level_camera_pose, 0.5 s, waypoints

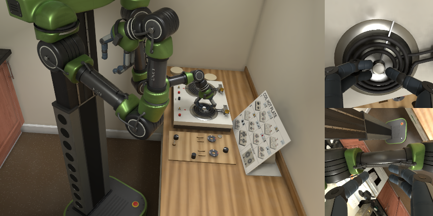R -129 452 796, -40 88 24, 75 47 -47, 40, tips 0 -29 145, 12 28 146, -12 28 146. L 334 1104 1418, 5 100 -2, 93 -6 -35, 22, tips 0 20 129, 12 -19 131, -12 -19 131. Base. Camera 2049, 4 62 79, 100 -6 0
R468613449460588524575547453040t500500500i500500500m500500500 L583776604505600498593494465022t500500500i500500500m500500500 B500500500

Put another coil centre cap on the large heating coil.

R468613449460588524575547454039 L584773603505600498593494465025t500501501i500498500m500499500
